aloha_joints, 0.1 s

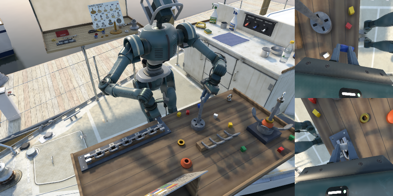R joints 54 54 -44 91 -95 91 -47, 503 -283 118, 9 35 -93, 97 -24 0, 23. L joints 62 20 -53 86 -105 100 -50, 491 47 119, -8 -31 -95, -96 26 0, 23. Torso joints 427. Base. Camera 1141 -681 913, -68 35 -64, 48 88 -3
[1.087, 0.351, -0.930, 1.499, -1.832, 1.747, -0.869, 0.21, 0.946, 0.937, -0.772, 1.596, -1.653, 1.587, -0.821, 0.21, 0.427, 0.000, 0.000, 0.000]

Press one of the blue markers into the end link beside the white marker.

[1.088, 0.350, -0.930, 1.499, -1.832, 1.747, -0.868, 0.00, 0.945, 0.938, -0.771, 1.597, -1.653, 1.586, -0.821, 0.00, 0.427, -0.009, -0.035, 0.025]
